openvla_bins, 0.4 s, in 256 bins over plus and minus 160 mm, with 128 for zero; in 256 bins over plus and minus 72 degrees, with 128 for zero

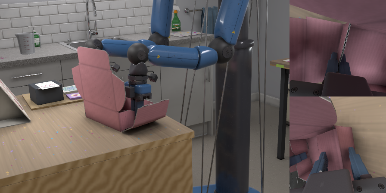R -180 2 1497, 13 92 -36, -50 38 78, 48. L -27 73 1348, -2 97 22, -64 -19 75, 6. Base. Camera 484, -5 -96 -28

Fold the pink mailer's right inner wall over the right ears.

132 139 131 145 124 161 97 128 128 128 128 128 128 0 128 128 128
